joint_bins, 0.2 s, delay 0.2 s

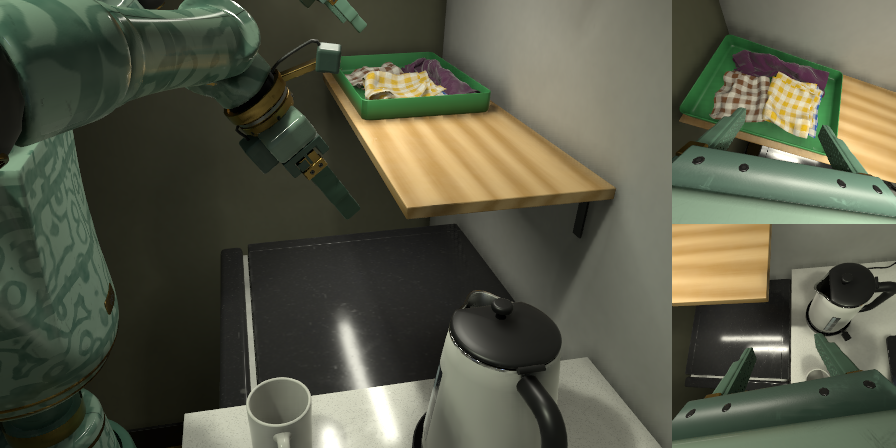R joints 145 48 -122 124 -110 74 44, 464 -188 398, 56 10 -82, 17 -99 0, 82. L joints 130 50 -103 84 110 -85 -117, 613 340 497, 68 4 -73, 5 -100 0, 101. Torso joints 405. Base. Camera 348 -768 679, 18 86 -48, 98 -21 -1

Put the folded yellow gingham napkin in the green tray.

128 128 128 128 127 128 129 189 140 137 123 149 134 121 142 252 129 128 128 128
